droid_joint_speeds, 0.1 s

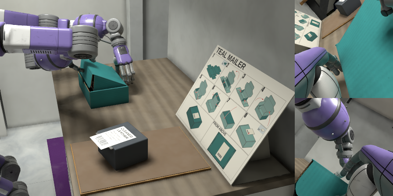R joints 118 25 -123 139 -10 -111 115, 466 -26 135, 69 5 -72, 72 5 70, 42, tips 15 17 124, 21 75 125, 4 75 125, -12 75 122. L joints 103 3 -65 43 93 -74 -63, 604 -70 58, 0 0 -100, 7 100 0, 79, tips 14 0 124, 21 -94 126, 4 -94 125, -12 -94 121. Torso joints 377. Base. Camera 30 -1315 633, 44 78 -44, 87 -49 0

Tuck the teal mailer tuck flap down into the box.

[-0.44, -0.01, -0.14, -0.19, -0.82, -0.14, -0.19, 0.59, 0.002, 0.010, 0.001, 0.000, 0.000, 0.000, 0.000, 0.000, 0.000, 0.000, 0.000, 0.000, 0.02, 0.02, 0.00, 0.05, 0.00, -0.01, 0.04, 0.17, 0.000, 0.000, 0.000, 0.000, 0.000, 0.000, 0.000, 0.000, 0.000, 0.000, 0.000, 0.000, -0.011, 0.000, 0.000, 0.00]
